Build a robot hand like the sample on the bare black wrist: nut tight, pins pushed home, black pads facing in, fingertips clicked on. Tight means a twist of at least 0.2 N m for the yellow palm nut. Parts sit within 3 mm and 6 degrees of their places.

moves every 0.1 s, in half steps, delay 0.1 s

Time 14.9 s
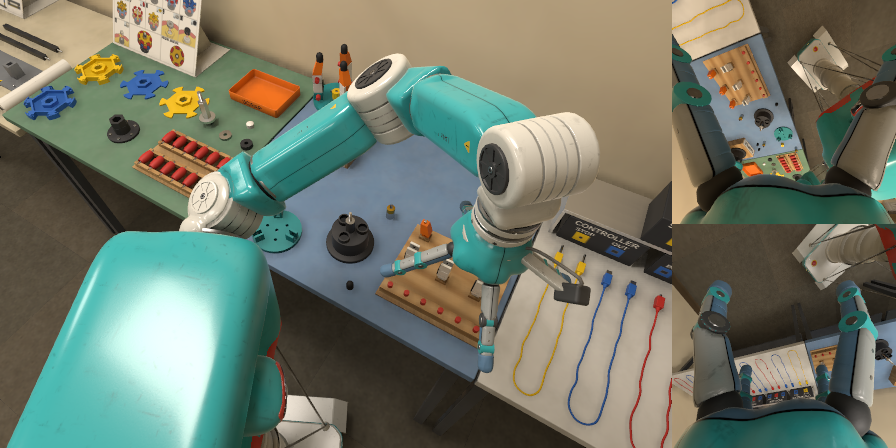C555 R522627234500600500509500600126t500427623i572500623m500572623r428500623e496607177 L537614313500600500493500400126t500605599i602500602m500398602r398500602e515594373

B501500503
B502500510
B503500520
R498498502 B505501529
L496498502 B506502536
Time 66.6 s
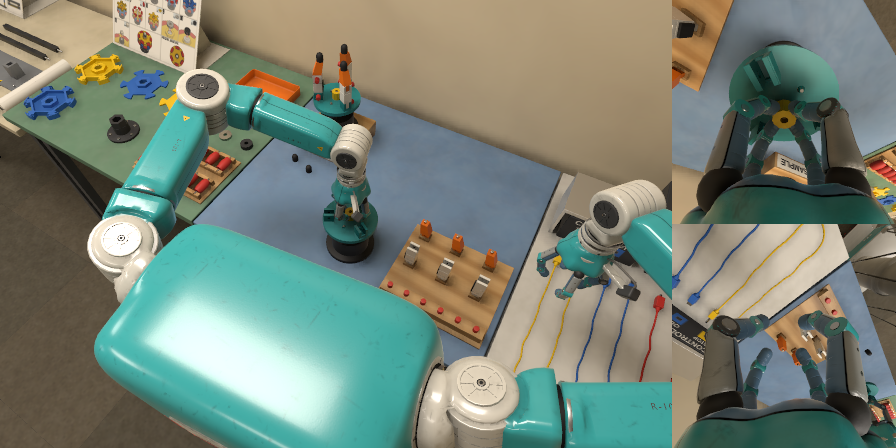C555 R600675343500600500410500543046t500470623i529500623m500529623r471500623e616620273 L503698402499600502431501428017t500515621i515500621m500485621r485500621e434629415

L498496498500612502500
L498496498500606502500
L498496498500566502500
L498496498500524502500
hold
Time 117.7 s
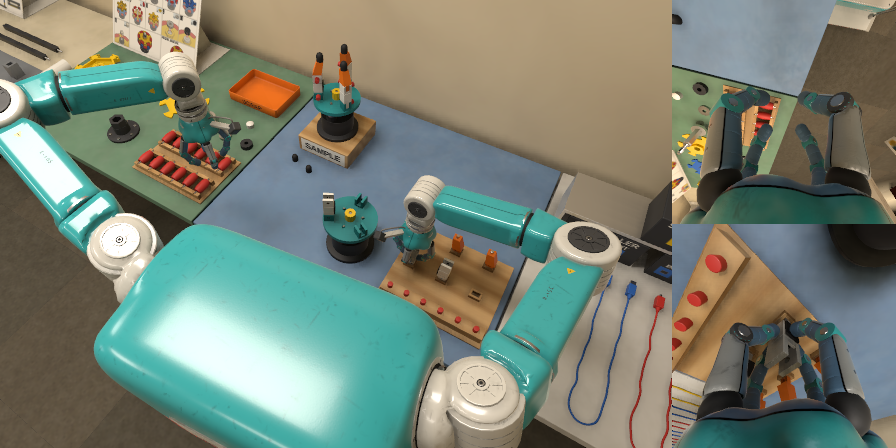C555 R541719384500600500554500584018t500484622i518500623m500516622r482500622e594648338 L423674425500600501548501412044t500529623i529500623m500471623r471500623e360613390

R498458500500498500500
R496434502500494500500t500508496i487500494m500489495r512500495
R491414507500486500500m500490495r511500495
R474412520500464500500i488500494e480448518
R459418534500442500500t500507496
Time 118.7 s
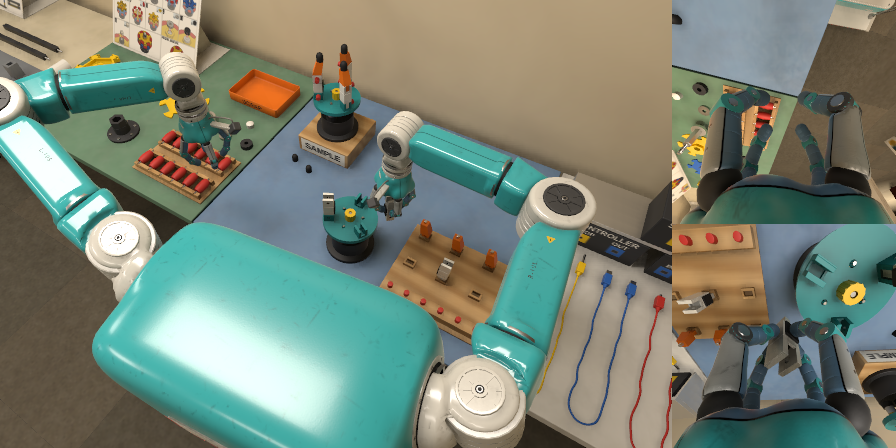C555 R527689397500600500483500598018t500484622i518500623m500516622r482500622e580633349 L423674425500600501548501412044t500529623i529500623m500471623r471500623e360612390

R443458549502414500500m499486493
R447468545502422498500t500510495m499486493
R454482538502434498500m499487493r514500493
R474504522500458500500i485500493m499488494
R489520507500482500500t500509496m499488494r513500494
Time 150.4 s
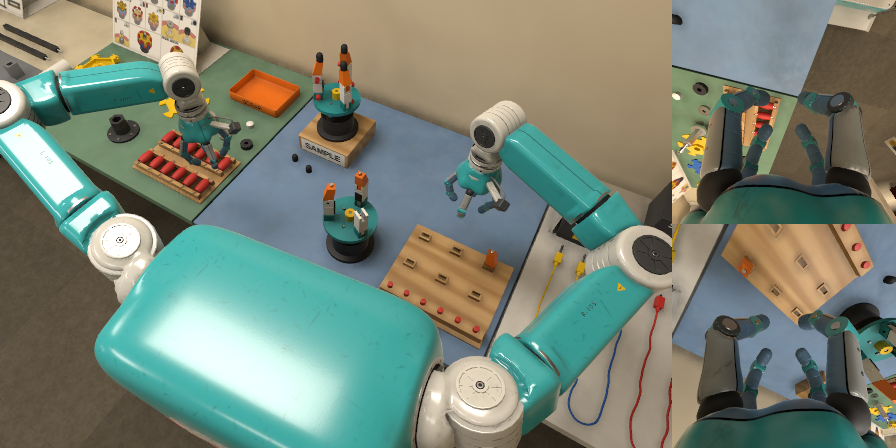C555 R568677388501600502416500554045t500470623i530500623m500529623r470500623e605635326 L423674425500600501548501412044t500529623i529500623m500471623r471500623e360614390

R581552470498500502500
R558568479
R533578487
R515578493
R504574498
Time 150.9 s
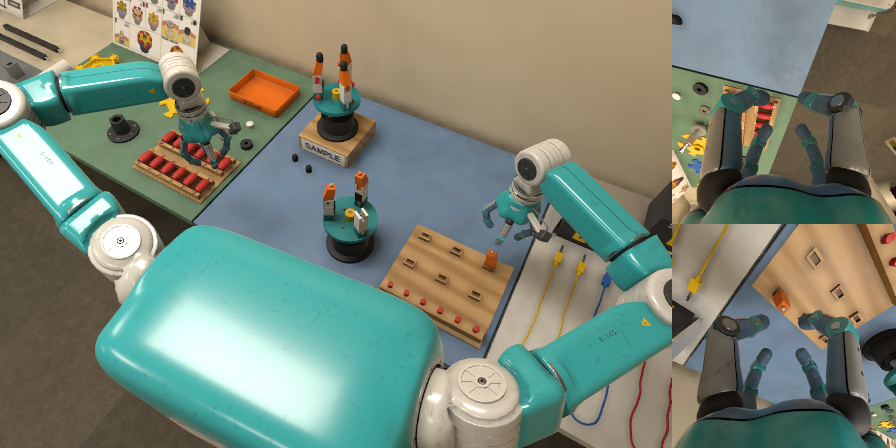C555 R587694381500600500416500554045t500470623i530500623m500529623r470500623e612642313 L423674425500600501548501412044t500529623i529500623m500471623r471500623e360614390

R498556500
R498536500
R498514500
hold
R500496498
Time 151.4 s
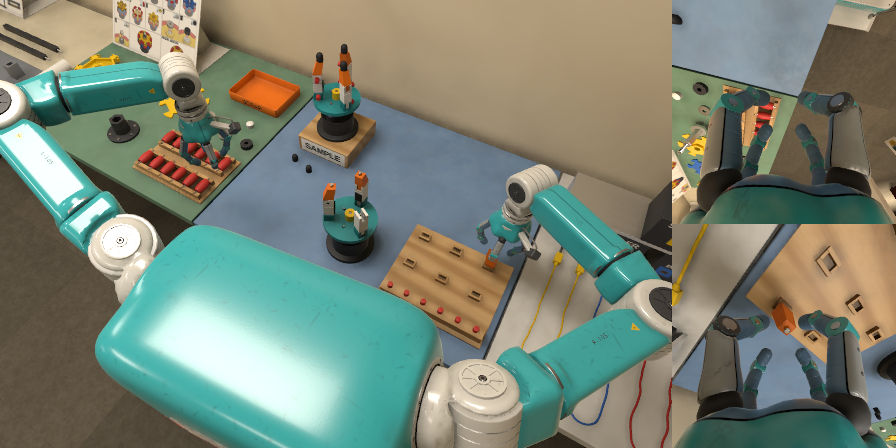C555 R588708381500600500415500553045t500470623i530500623m500529623r470500623e612649313 L423674425500600501548501412044t500529623i529500623m500471623r471500623e360614390

hold
hold
hold
R498508498500502500500
R496524498
R496538498498502500500
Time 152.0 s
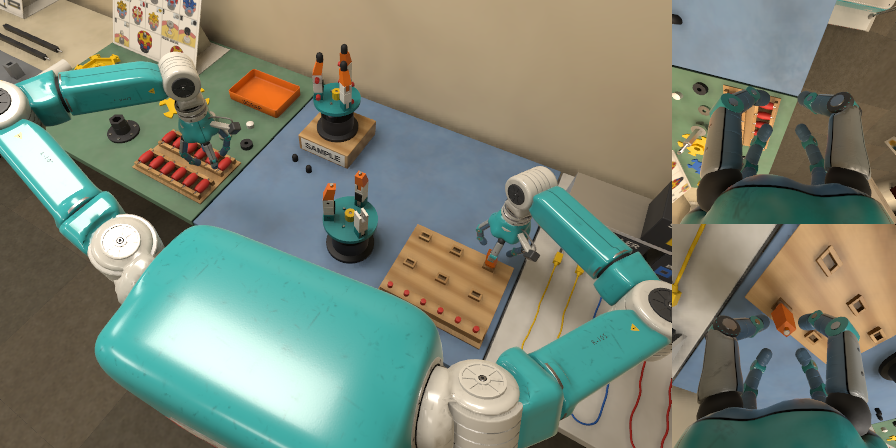C555 R588709381500600500416500554045t500470623i530500623m500529623r470500623e612649313 L423674425500600501548501412044t500529623i529500623m500471623r471500623e360614390

R500544498t500504500i497500500m500497500r503500500
R500536500t500511500i489500500m500489500r511500500
R500524498t500511500i489500500
R498510498t500510500i489500500m500490500r511500500
Rt500506498i491500497m500491497r508500497
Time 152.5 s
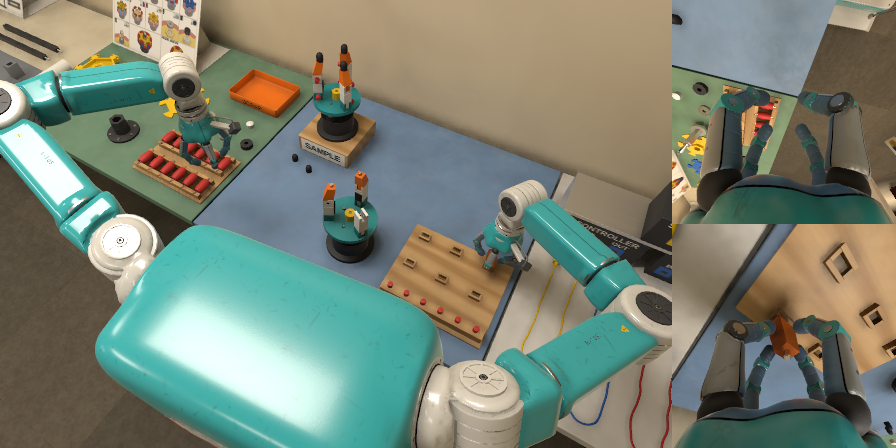C555 R588719381500600499416500555027t500480623i521500623m500521623r479500623e610655314 L423674425500600501548501412044t500529623i529500623m500471623r471500623e360614390

Rt500502500i498500500m500498500r502500500
Rt500505498i493500497m500493497r507500497
Rt500512494i485500492m500484492r515500492
Rt500518489i475500484m500474484r525500484
Rr523500486
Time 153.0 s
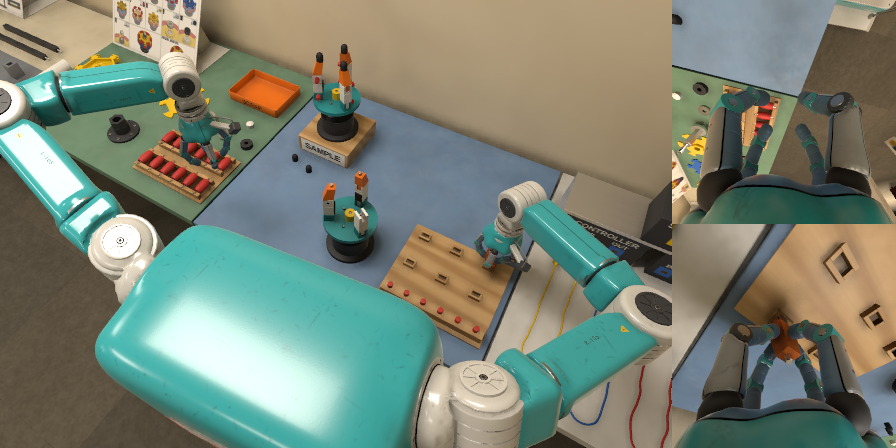C555 R587720381500600499416500555018t500484622i515500622m500516622r485500621e610655314 L423674425500600501548501412044t500529623i529500623m500471623r471500623e360614390

Rt500516491i478500487m500478486r521500487
R500492500t500515492r521500488
R500476500m500478487
R498458500i479500487
R494434499e506460499
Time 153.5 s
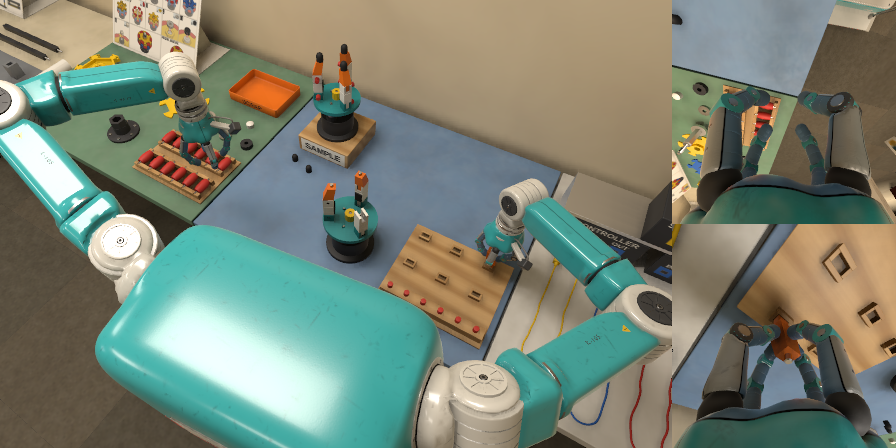C555 R588717381500600499416500555016t500485622i514500621m500515622r486500621e611654313 L423674425500600501548501412044t500529623i529500623m500471623r471500623e360614390

R488416499500502500500t500514492i481500488m500480488r519500488e504454504
R470408501500506500500t500513493i482500489m500481489r518500490
R449414503500510500500i483500490m500482490
R421426509500514500500t500512493r517500490
R401436511500518500500r517500491
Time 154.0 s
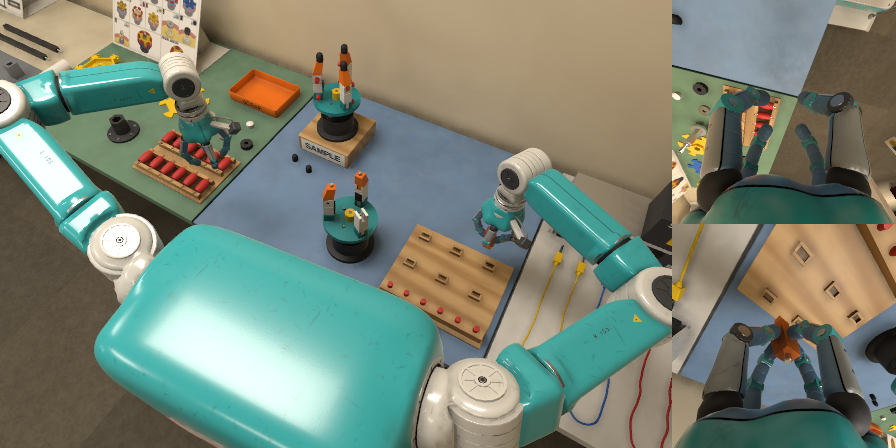C555 R579695382500600500420500559016t500485622i514500621m500515622r486500621e611644316 L423674425500600501548501412044t500529623i529500623m500471623r471500623e360613390

R388444511500522500500t500512494i484500491m500483491r516500491
R386448513500522500500
R386450513500522500500
R388450511500522500500
R388452511500520502500t500511494i485500492m500484492r515500492e434466564
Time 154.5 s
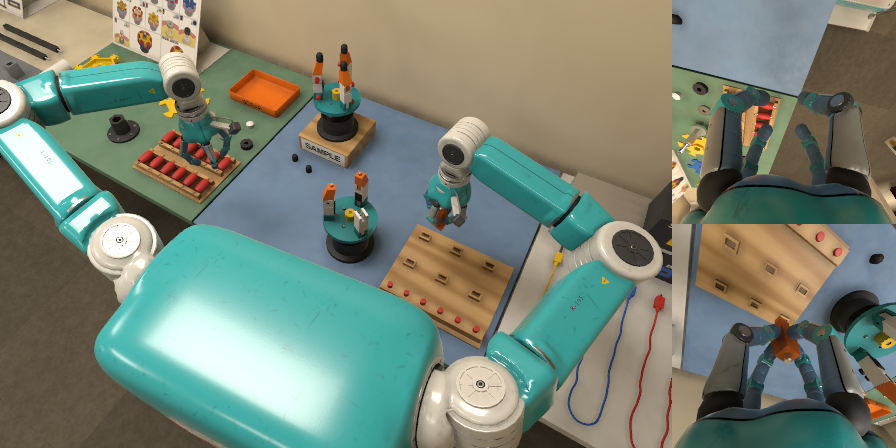C555 R549682386501600500433500574016t500485622i514500621m500515622r485500621e600639333 L423674425500600501548501412044t500529623i529500623m500471623r471500623e360613390

R386452511500520502500t500510494i486500492m500485492e426464563
R386450511500522500500t500510495i486500493r514500493
R388454511498522500500m500486493
R399462510500520500500
R417478508502516500500t500509495i487499493r513499493
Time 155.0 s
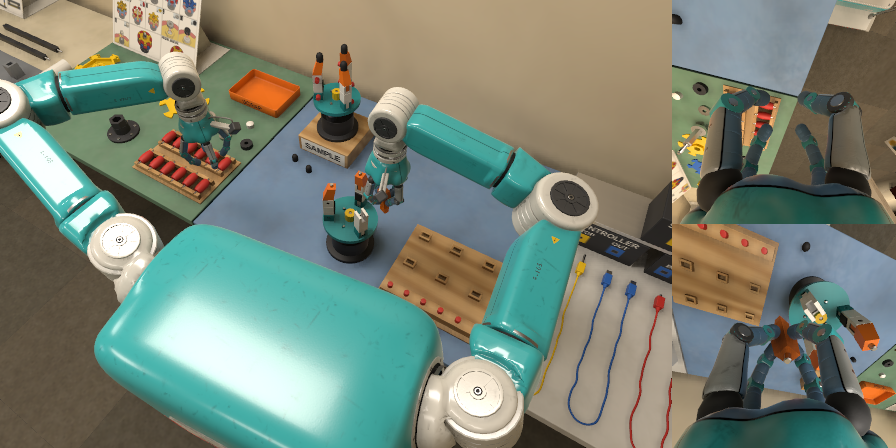C555 R518669390501600499449501586016t500485622i514500622m500515622r485500622e579630349 L423674425500600501548501412044t500529623i529500623m500471623r471500623e360613390

R449500505502510502500m500487493
R480518502
R498516500i488499494r512499494
R500504498
hold
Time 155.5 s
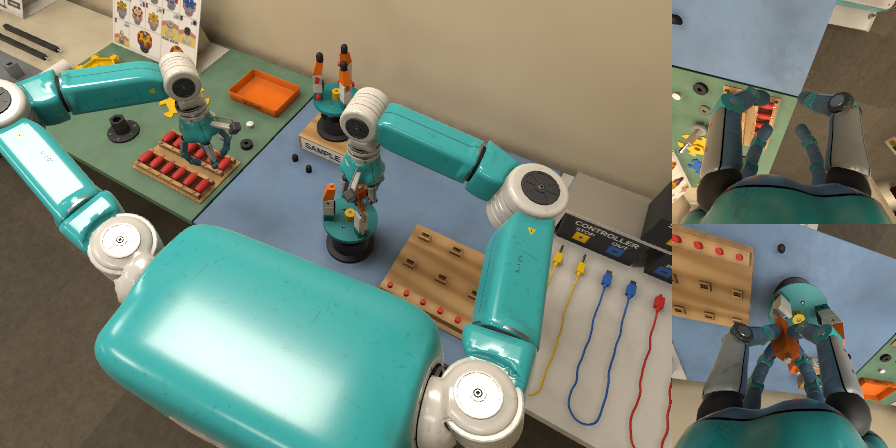C555 R509671392500600500455500589016t500485622i514500622m500515622r485500622e569630354 L423674425500600501548501412044t500529623i529500623m500471623r471500623e360613390

Ri487499493r513499493
hold
hold
hold
R500498496496500498500
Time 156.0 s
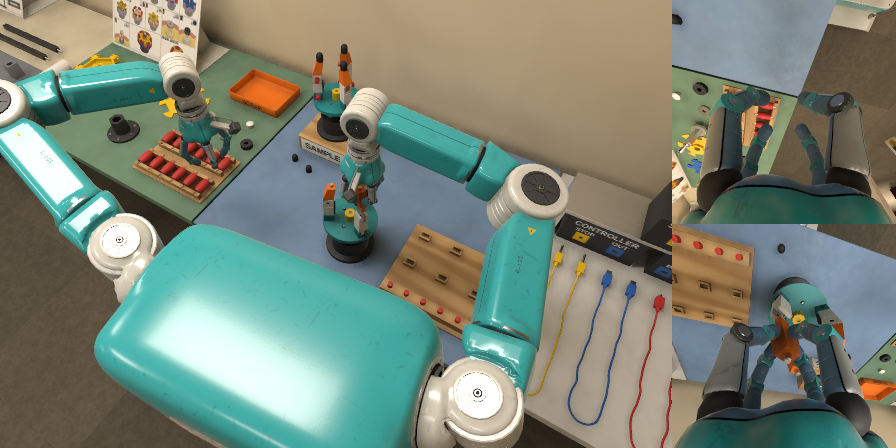C555 R509671392500600500454500589016t500485622i514500622m500515622r485500622e569630354 L423674425500600501548501412044t500529623i529500623m500471623r471500623e360613390

R501502494494500497500
R500506496
R500510498
R500510498
R500512498
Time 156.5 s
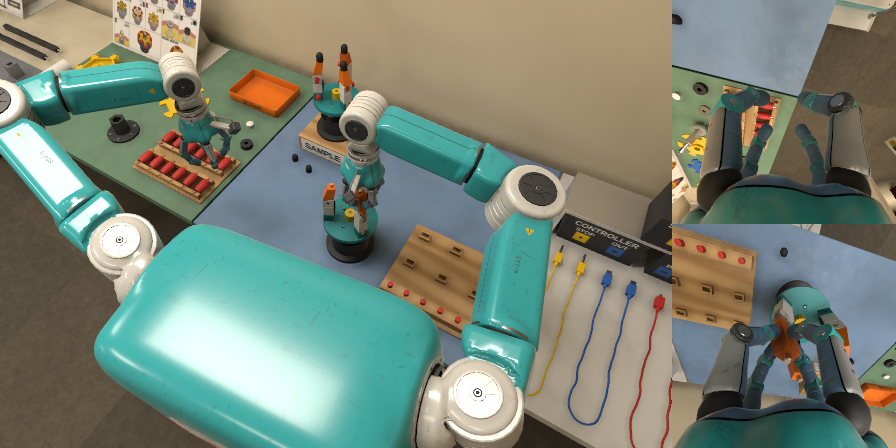C555 R509674391501600498454503589016t500485622i514500622m500515622r485500622e569631354 L423674425500600501548501412044t500529623i529500623m500471623r471500623e360613390

R500520498
R498528498
R500522500
R500510500
hold
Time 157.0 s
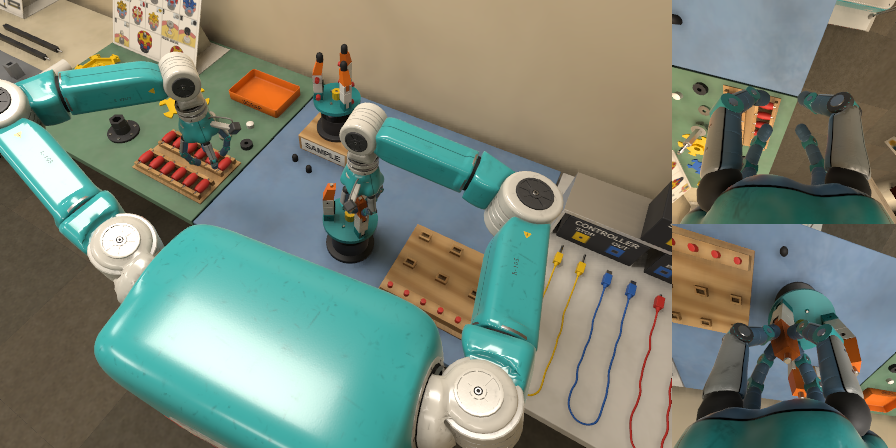C555 R510680391501600498454502589016t500485622i514500622m500515622r485500622e570635354 L423674425500600501548501412044t500529623i529500623m500471623r471500623e360613390

R500500498
R500500498t500510495i486499493m500486493r514499493
hold
Rt500508496i489499494m500489494r511499494
Rt500503498i496500498m500496498r504500498
R500498498t500499500i501500500m500501500r499500500
Rt500498500i502500500m500502500r498500500
R500496500t500497500i503500500m500503500r497500500
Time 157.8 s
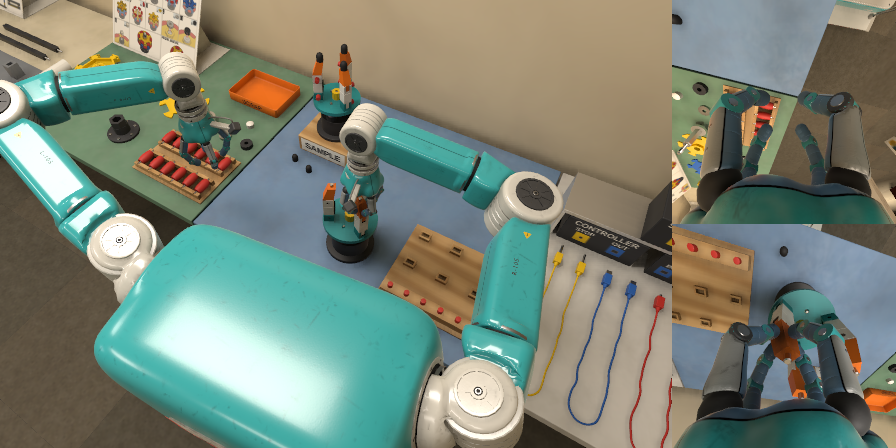C555 R509680391501600498454502589019t500484622i515500622m500517622r484500622e570635354 L423674425500600501548501412044t500529623i529500623m500471623r471500623e360613390

R498488502t500496500i504500500m500504500r496500500
R496478504t500488501i512500501m500511501r488500501
R496464504
R498454502i509500501m500508501
R498452500
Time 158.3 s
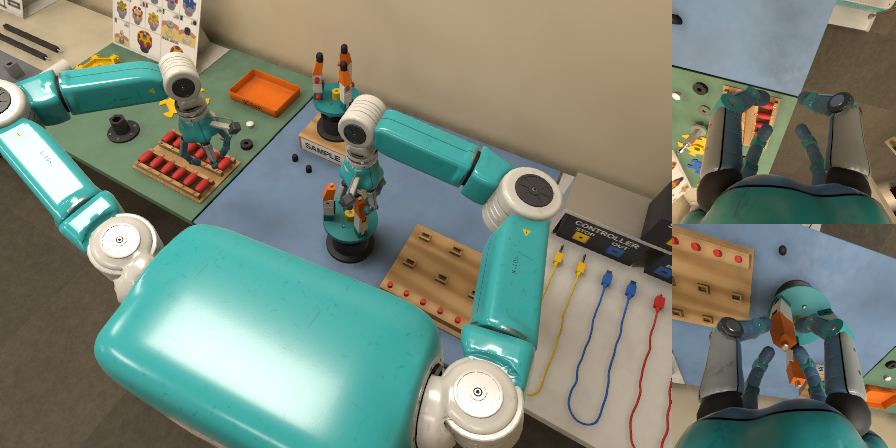C555 R509675392501600498454503589040t500472623i526500623m500526623r473500622e569633355 L423674425500600501548501412044t500529623i529500623m500471623r471500623e360613390

R505454494500506500500m500502500e505456492
R529466475500524500500t500499500i502500500e534454479
R553478451500544500500m500501500e564470466
R575502433500560500500
R583524426500568500500
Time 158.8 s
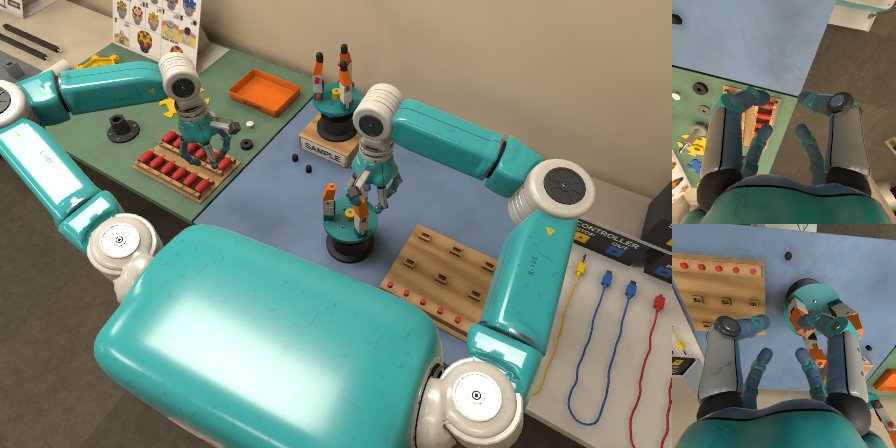C555 R517667385500600498476502597045t500470623i530500623m500529623r471500623e575623350 L423674425500600501548501412044t500529623i529500623m500471623r471500623e360613390

R586534422500572500500
R588534420500572498500
R588534420500572498500
R586534422500572500500
R586534422500574500500
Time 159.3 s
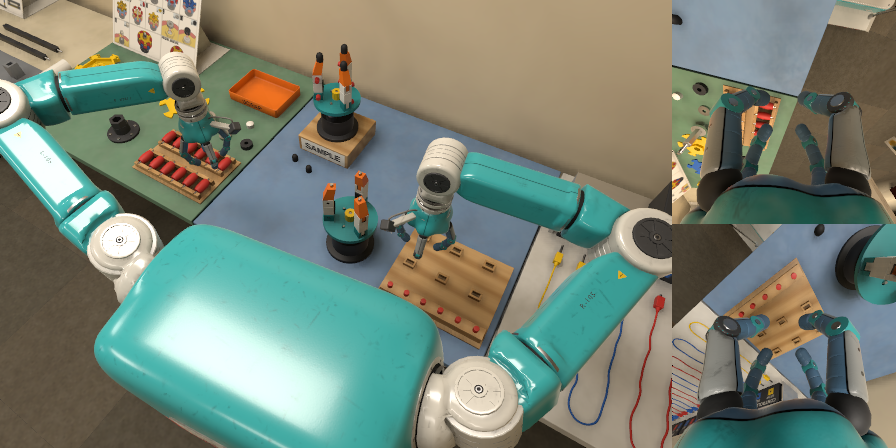C555 R540677363500600499542501591045t500470623i530500623m500529623r471500623e601627330 L423674425500600501548501412044t500529623i529500623m500471623r471500623e360613390

R584536424500572498500
R575548431500564498500
R564562444500552500500
R544576462500536500500
R524584478500522500500
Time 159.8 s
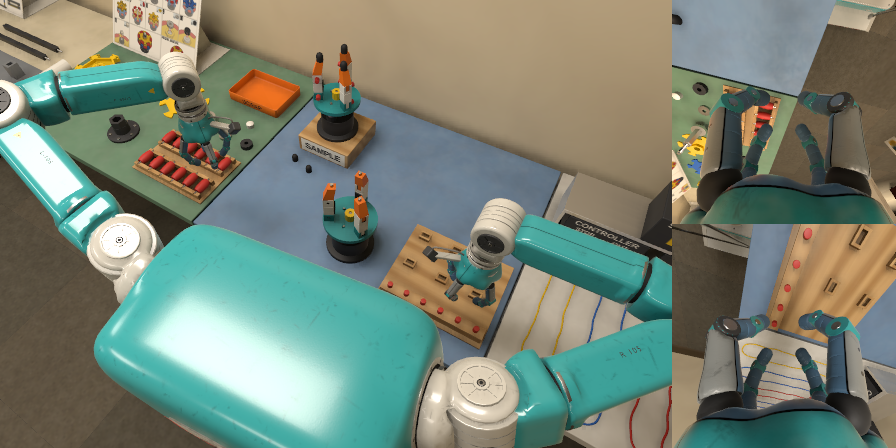C555 R560691345500600500585500552045t500470623i530500623m500529623r471500623e616631301 L423674425500600501548501412044t500529623i529500623m500471623r471500623e360613390

R509586491
R502580496
R500562498
R500538500
R498516500
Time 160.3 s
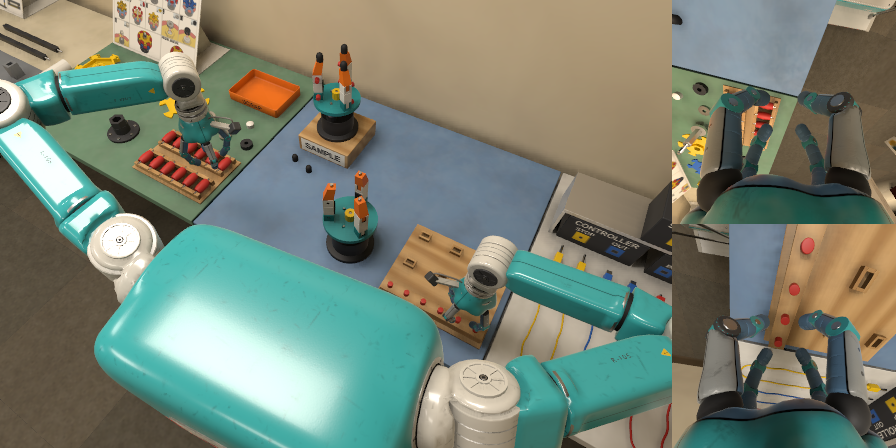C555 R563712343500600500588500547045t500470623i530500623m500529623r471500623e617643298 L423674425500600501548501412044t500529623i529500623m500471623r471500623e360613390

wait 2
R500496500
Rm500501500r499500501
Rt500494502i510500503m500507502r489500503
Rt500480504i531500503m500520504r469500503
Rt500466502i553500494m500533502r447500493
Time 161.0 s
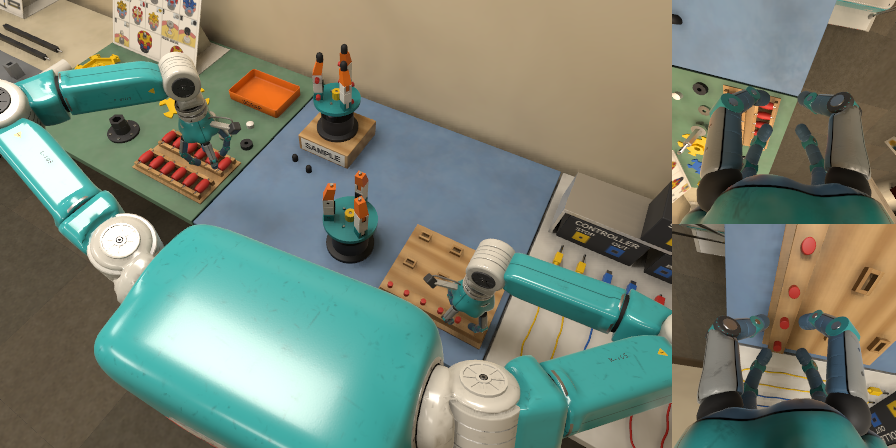C555 R563714343500600500588500547048t500469624i531500623m500531623r469500624e617645298 L423674425500600501548501412044t500529623i529500623m500471623r471500623e360613390

Rt500467499i555500484m500535498r449500488
Rt500476496m500526496
Rt500488497r484500491
Rr490500493
Ri503500497r493500494
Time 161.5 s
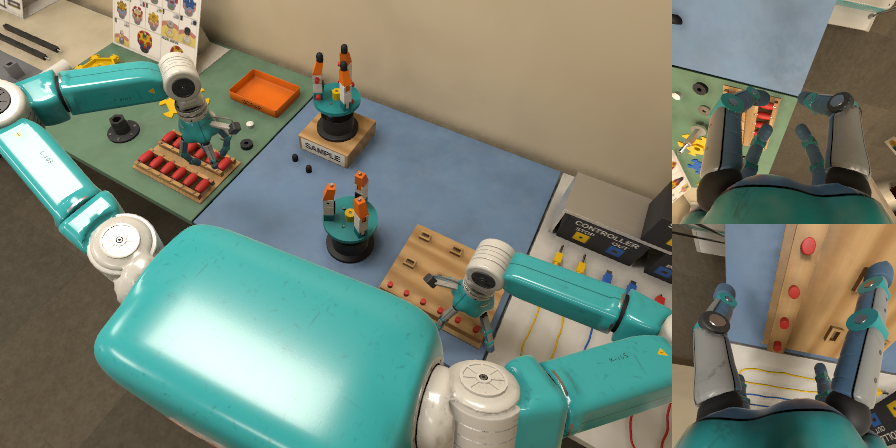C555 R563714343500600500588500547125t500430624i591500613m500569624r412500615e617645298 L423674425500600501548501412044t500529623i529500623m500471623r471500623e360613390

Ri502500498
R502496502i502500498r497500497 B498500500
R503496508i503500497r498500498 B495500500
R505496513 B493500500
R508496517 B490500500
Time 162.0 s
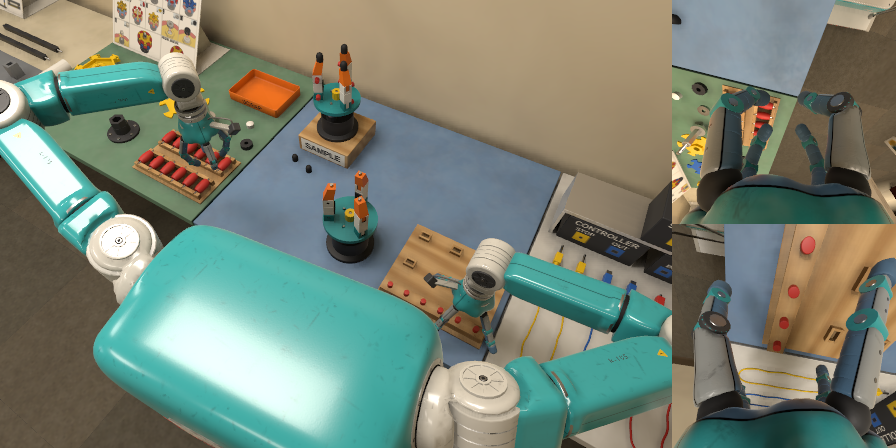C555 R563714343500600500588500547126t500427623i594500611m500572623r407500611e616645298 L422674424500600501548501412044t500529623i529500623m500471623r471500623e359613389

R510498523i502500498r498500498 B488500501
R508496525 L496496496 B487500502
R508496525r498500498 B486500502
R510498525r498500498 L496498498 B487500502
R510498521i502500498r498500498 B488500502
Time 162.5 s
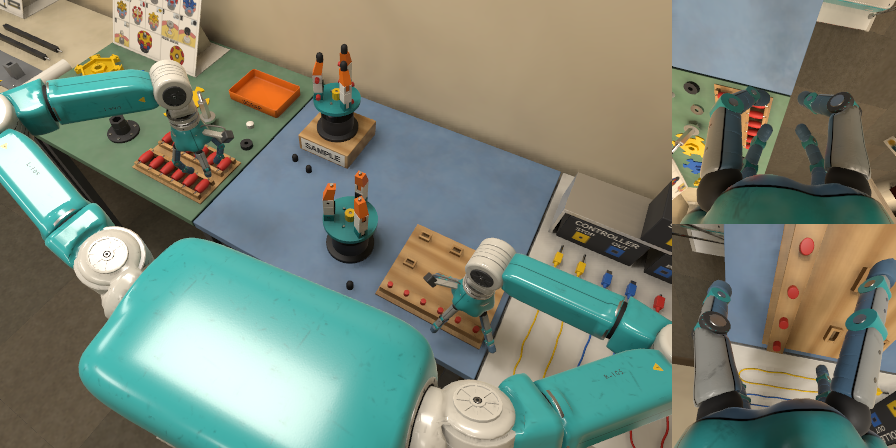C555 R563714344500600500589500547126t500427623i593500611m500572623r408500612e613645294 L420674419500600501548501412044t500529623i529500623m500471623r471500623e357613383

R507496515 B490500502
R503496508 B494500502
Ri502500498
R502498502
Ri502500498 L500496500
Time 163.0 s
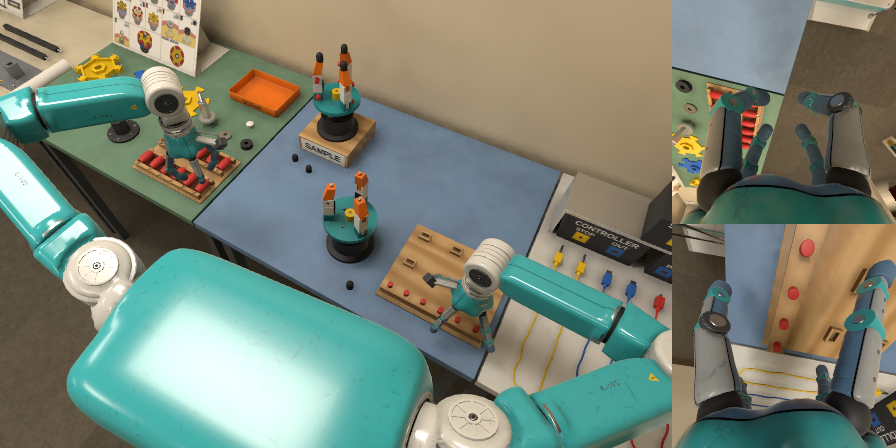C555 R562714344500600500588500547126t500427623i593500612m500572623r410500614e611645292 L417674414500600501548501412044t500529623i529500623m500471623r471500623e355613379

Ri502500498 L500496498
R500496496i502500498 L502496498
L502498500
hold
hold
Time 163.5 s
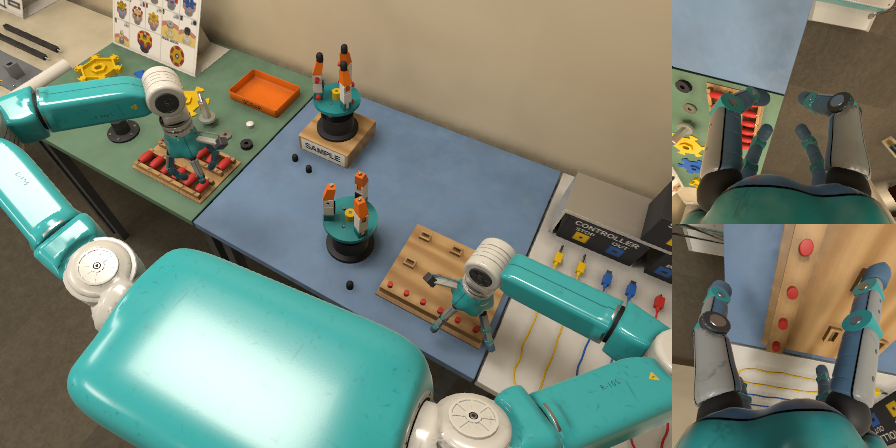C555 R563714344500600500588500547126t500427623i591500613m500572623r410500614e611645292 L418674414500600501548501412044t500529623i529500623m500471623r471500623e355613379

R500498498t500502500i506500495m500497500r494500495
R500500498t500511500m500489500
R500502498t500511500m500488500
Rt500510499m500489499r497500497
R500500500t500507499m500489499
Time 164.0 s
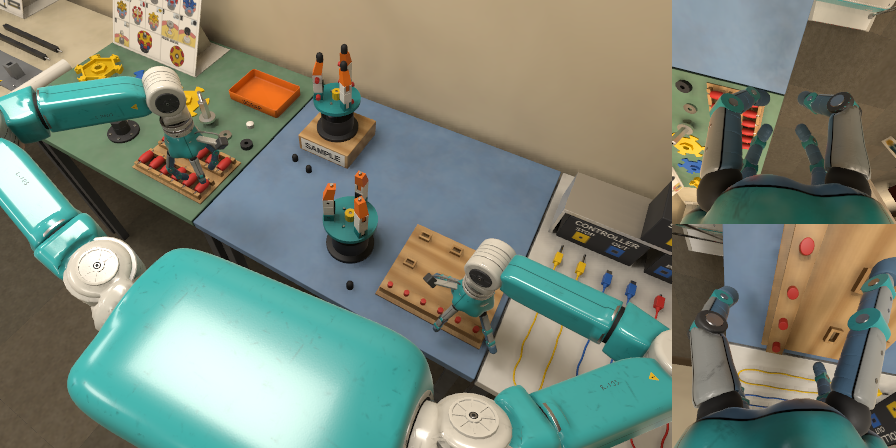C555 R563714344500600500588500547113t500436624i595500610m500563624r405500610e611645292 L418674414500600501548501412044t500529623i529500623m500471623r471500623e355613379

R500500500t500506500m500488500
R500500498t500506500m500487500
R500500498t500506500m500487500
R500500498t500507500m500488500
R500500498t500508500m500488500
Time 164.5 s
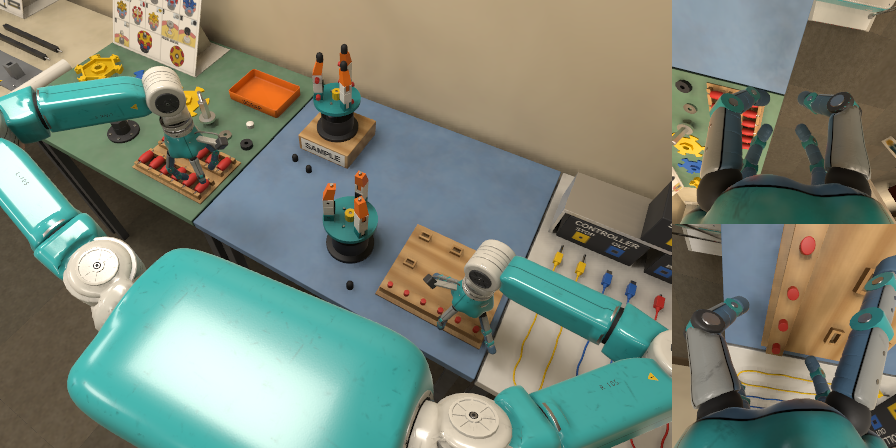C555 R563715344500600500588500547086t500446623i596500609m500546623r407500611e611646292 L418674414500600501548501412044t500529623i529500623m500471623r471500623e355613379

Rt500508500m500488500
R500500498t500508500m500488500
R500510498t500509500m500488500
R498520500t500512500m500488500
R498520500t500512500m500490500
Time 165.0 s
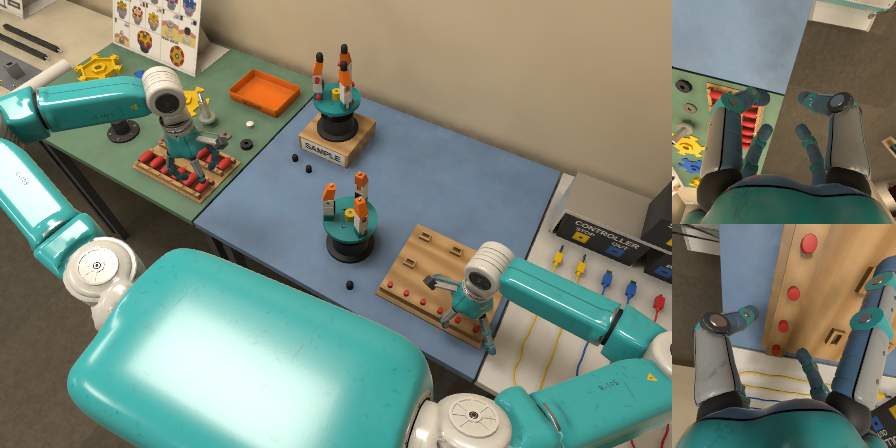C555 R563717343500600500588500547057t500459623i596500609m500529623r407500611e611647292 L418674414500600501548501412044t500529623i529500623m500471623r471500623e355613379

R498516500t500505500m500495500
R500510498t500505500m500495500
Rt500505500m500495500
Rm500495500
Rt500505500m500495500
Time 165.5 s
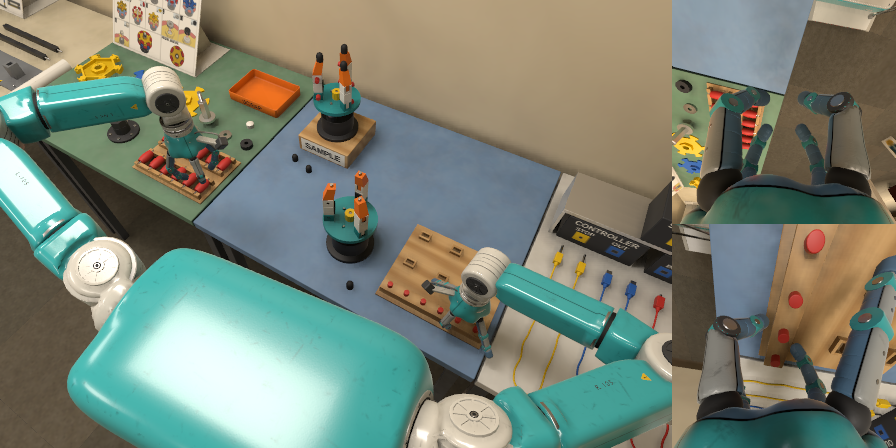C555 R563721343500600500588500547034t500471623i596500609m500519623r407500611e610650292 L418674414500600501548501412044t500529623i529500623m500471623r471500623e355613379

Rt500505500m500494500
Rt500505500m500494500
Rt500505500m500494500
Rt500505500m500494500
Rt500505500m500494500
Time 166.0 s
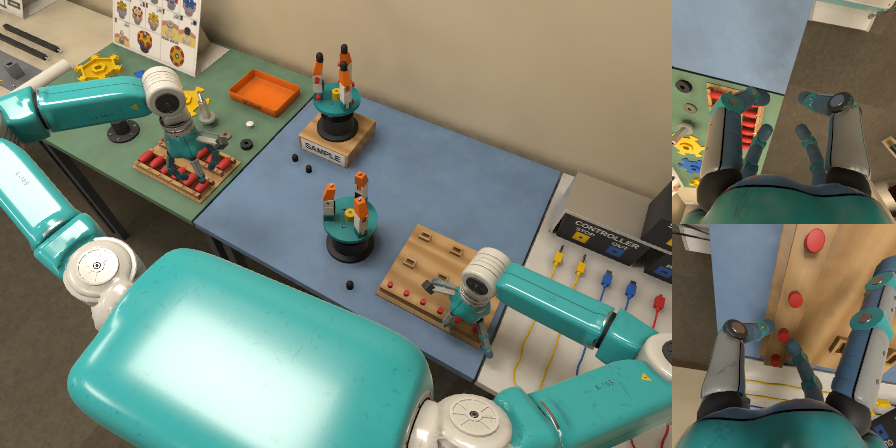C555 R563721343500600500588500547019t500478623i596500609m500511624r407500611e610650292 L418674414500600501548501412044t500529623i529500623m500471623r471500623e355613379

Rt500505500m500494499
R498498500t500506500m500498499
Rt500506500
R498494498t500502499m500494497
R500482498t500504497i499500501m500487494r499500499
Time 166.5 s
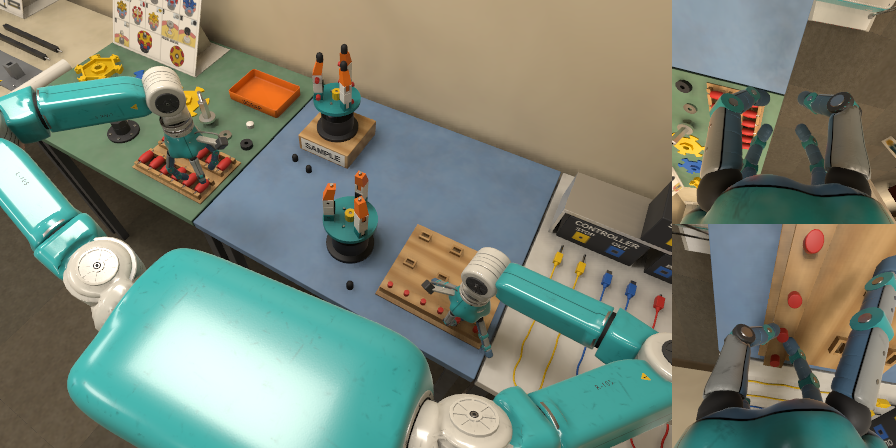C555 R563721344500600500588500547009t500485624i596500609m500508624r407500611e610650292 L418674414500600501548501412044t500529623i529500623m500471623r471500623e355613379

R500468500t500507495i496500504m500482490r502500501
R496458500t500509495i493500506r504500503
R490452501502500500500t500510495m500486492r505500504
R473448507510502503500i494500504r503500502
R450446517518506504500i495500504r502500501
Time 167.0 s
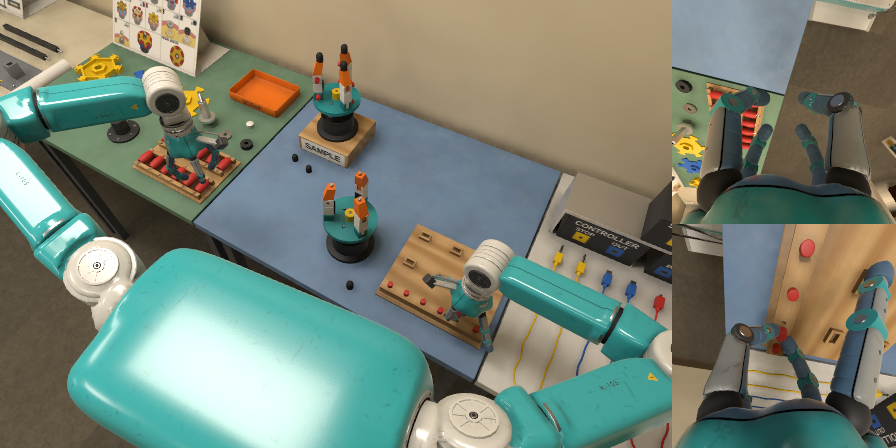C555 R562713344500600501588500547007t500484623i591500613m500505623r413500616e611646292 L418674414500600501548501412044t500529623i529500623m500471623r471500623e355613379

R427444525522508506500i496500503
R411442530526508506500t500510495i495500503r503500502
R402444533531508507500i497500502r505500503e476494564
R400450535533510509500e467502571
R398460536535512511500i498500501r503500501
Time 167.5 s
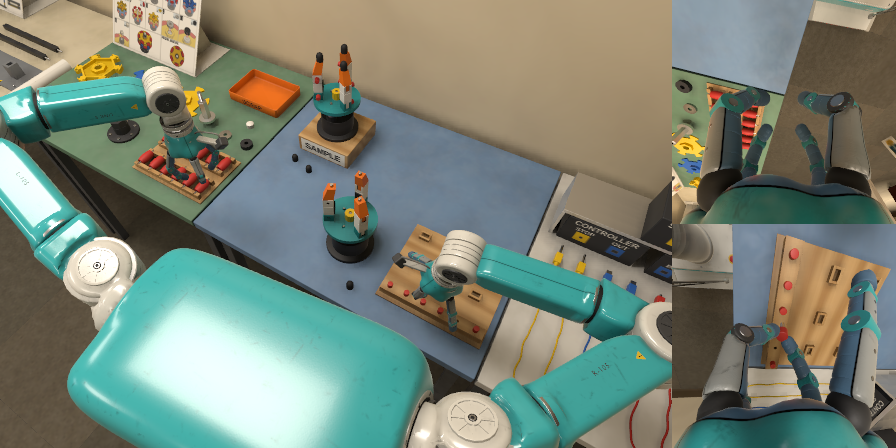C555 R545700351496598520591495541007t500484623i584500618m500505623r416500618e607643304 L418674414500600501548501412044t500529623i529500623m500471623r471500623e355614379

R396468540541512512500i499500501r502500501
R395478544549514513500r502500501e428554582
R399488551555516513500i499500500r504500502e415604566
R409500552559518516500i501500499r503500501e411628544
R421508551563520518500e417608526
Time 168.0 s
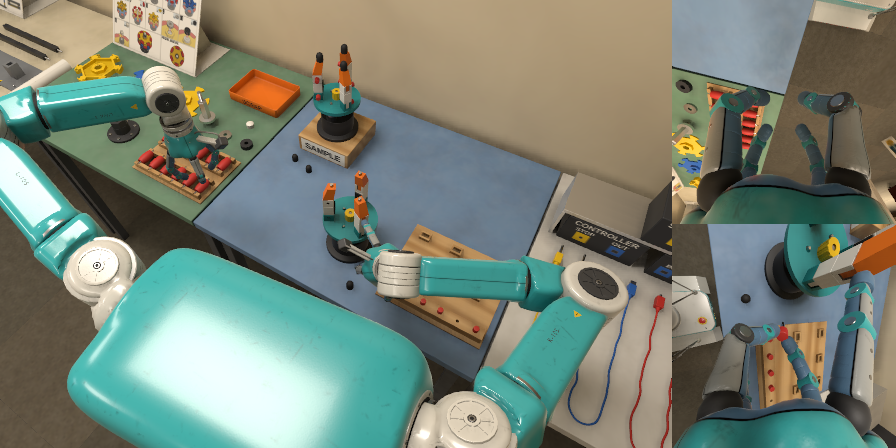C555 R514692365492579561596490526007t500485623i582500619m500505624r421500621e589657325 L418674415500600501548501412044t500529623i529500623m500471623r471500623e355613379

R433518550565520516500i498500501r502500501e424582515
R441524551565520516500e430582499
R451530550565520516500e433608467
R461532547563520516500e430634429
R470530539555516513500i498500501e429636403
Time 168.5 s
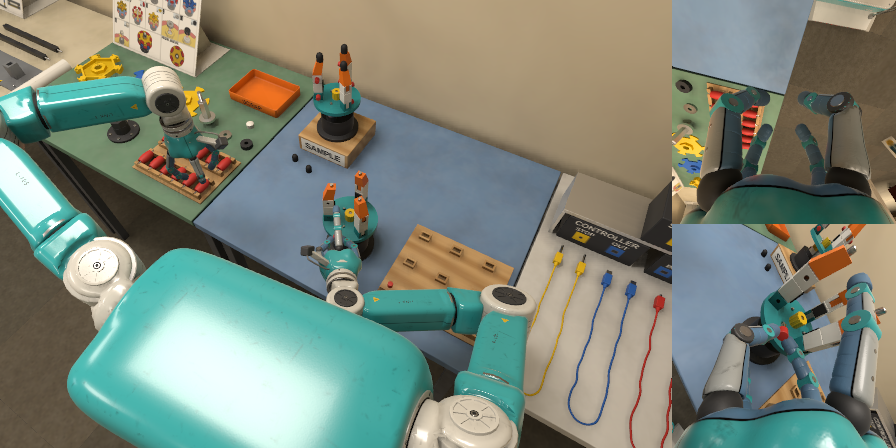C555 R496696381498530595600498503007t500485623i580500620m500505623r424500622e569684327 L418674415500600501548501412044t500529623i529500623m500471623r471500623e355613379

R483522531538510506500e440600414
R494514522520506500500e461556442
R501508512e483524472
Rt500508496i498500501m500490494
Rt500505498i499500500m500494497r498500499
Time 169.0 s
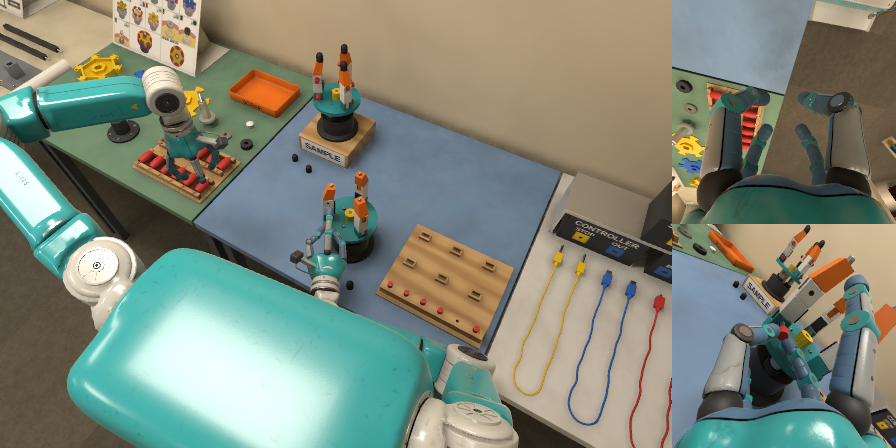C555 R491701388505500600600504495007t500485623i579500621m500505623r425500622e555706309 L418674414500600501548501412044t500529623i529500623m500471623r471500623e355613379

Ri501500499r496500498
Ri504500498r494500497
Rt500505498i505500497r494500497
Rr495500497
hold
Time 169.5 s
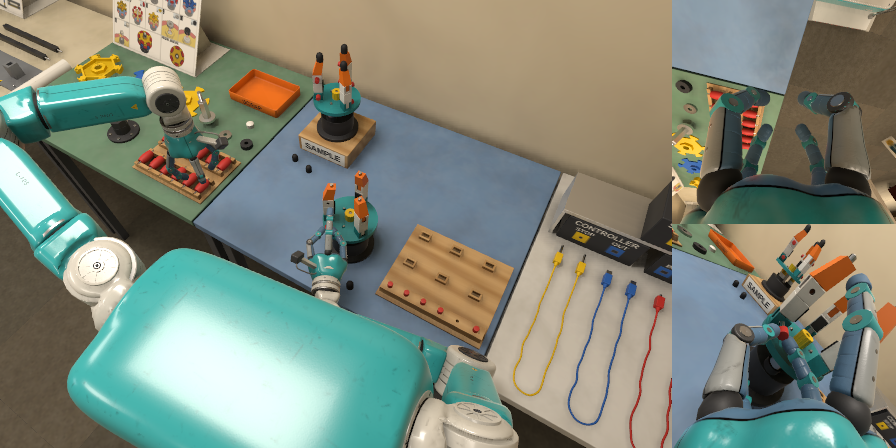C555 R491701388505500600600504495008t500485623i581500619m500506624r420500620e555707309 L418674414500600501548501412044t500529623i529500623m500471623r471500623e355613379

hold
R500500498502502500500i502500499e495508489
R500504498504502500500e490514481
R500504498504502500500e488516479
R500500500504502500500e490514481
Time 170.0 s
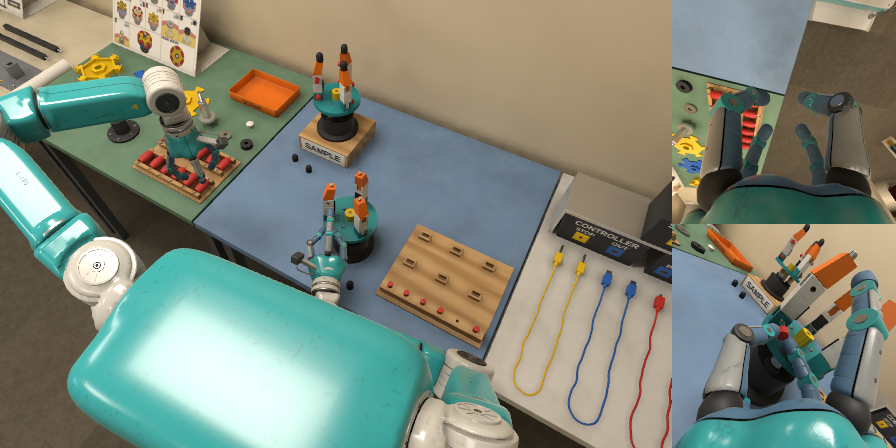C555 R491702388506499600600504494008t500485623i583500618m500506624r417500618e554708307 L418674414500600501548501412044t500529623i529500623m500471623r471500623e355613379

R500498502e489512485
R500498504e491508487
R499496508e491506489
R501496510e491506491
R501498506e494504495
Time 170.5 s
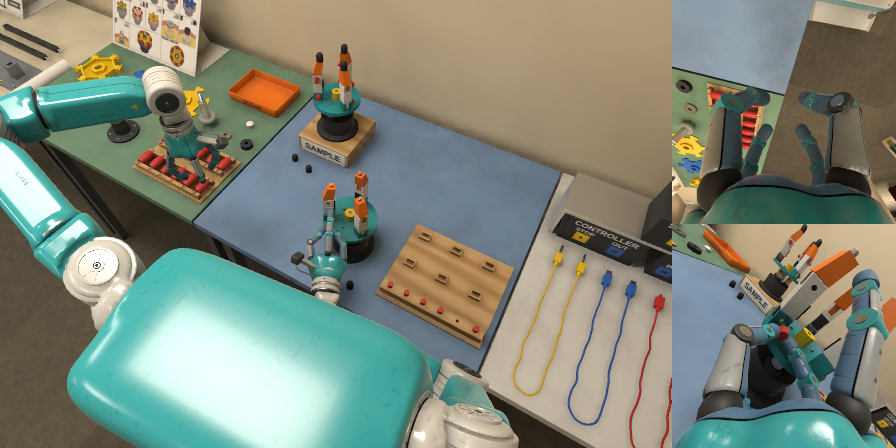C555 R491702389507497600600505494008t500485623i584500617m500506624r417500618e551711303 L418674414500600501548501412044t500529623i529500623m500471623r471500623e355613379

hold
hold
R499496506e496502498
R499496514e490504497
R500496516e488504497
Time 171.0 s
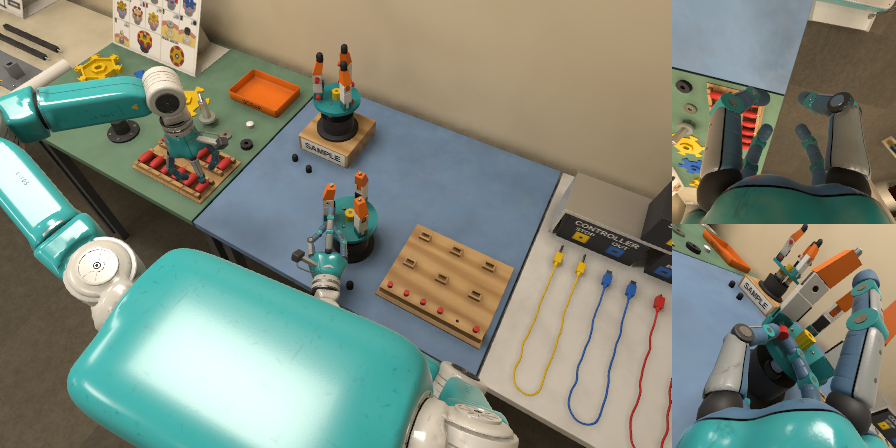C555 R491702391507497600600504494007t500485623i584500617m500506624r417500618e550712302 L418674414500600501548501412044t500529623i529500623m500471623r471500623e355613379

R500498516e488504495
R501498514e489506493
R501496510e489506493
Re494504495
Rt500506497i499500501m500491495
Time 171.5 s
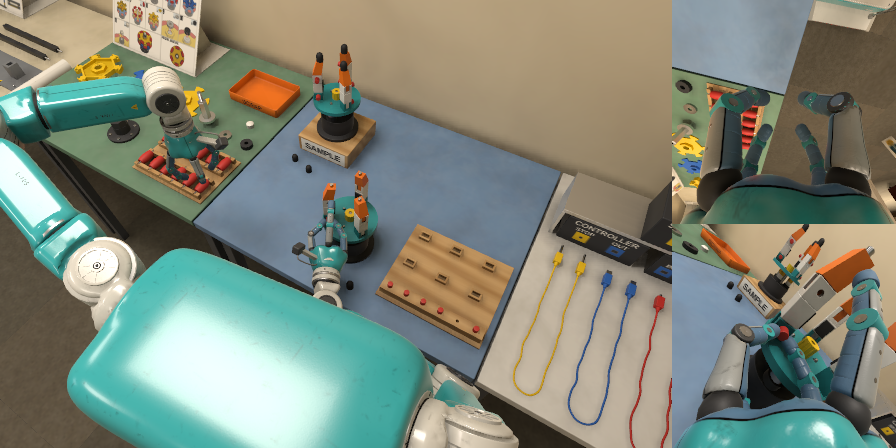C555 R491702395507497600600504494007t500485623i584500617m500506624r417500618e547713301 L418674414500600501548501412044t500529623i529500623m500471623r471500623e355613379

Ri497500502m500490494r502500501
Rt500507496i495500503m500489493r504500502
Rt500506497i497500501m500491495
Rt500502499i501500499m500497499r499500500e497502494
R500496500t500499500i504500498m500501500r497500499
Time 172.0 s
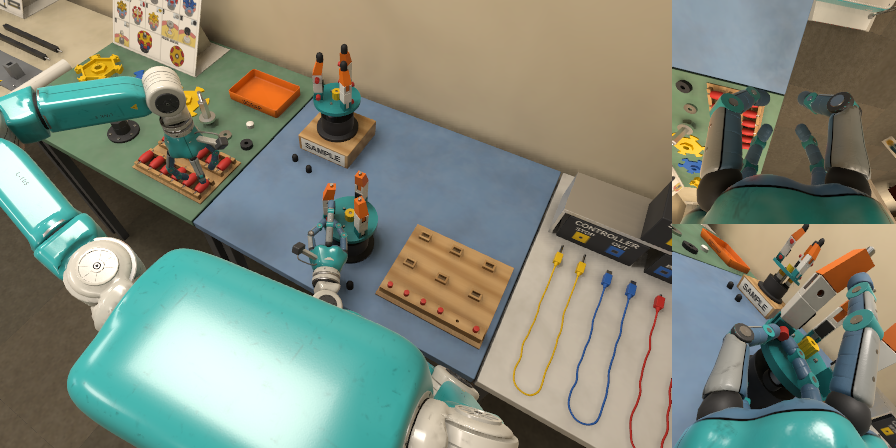C555 R491702395507497600600504494007t500485623i580500620m500505623r419500619e547713301 L418674414500600501548501412044t500529623i529500623m500471623r471500623e355613379

Rt500498500m500502500e495506491
R500498500t500497500i502500499m500504500
Rt500496500m500505500
R500496496t500493500i505500496m500514499r494500496
R500494482t500496500i509500494m500515499r492500494
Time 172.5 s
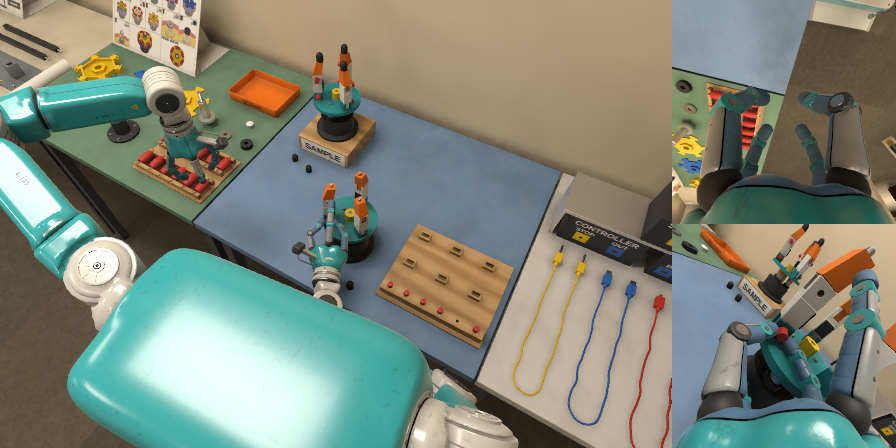C555 R491702395507497600600504494013t500481623i584500618m500508623r416500618e545714299 L418674414500600501548501412044t500529623i529500623m500471623r471500623e355614379

R501490466496498498500t500501500i510500493m500514499r492500494
R513478451476492494500t500504500i507500494m500505500r492500494e528502481
R526464440453486489500i504500497m500499501r494500495e541492496
R537458433437482486500i502500498e542482520
R547458432429478483500m500497500e534474543
